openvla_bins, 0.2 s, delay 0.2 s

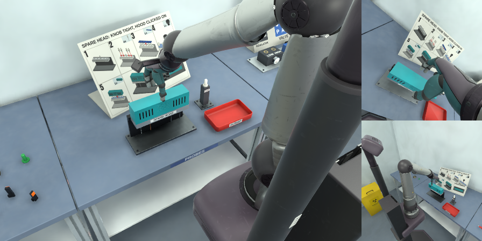R -76 -97 902, -1 71 71, -50 -61 61, 66, tips 15 6 125, 23 87 126, 6 87 125, -10 40 66, -22 39 60. Base. Camera 1657, 1 -70 -71

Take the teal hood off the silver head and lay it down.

128 139 139 128 128 128 177 128 128 128 128 128 128 128 128 128 128 128 128 128 128 128 128 128 128
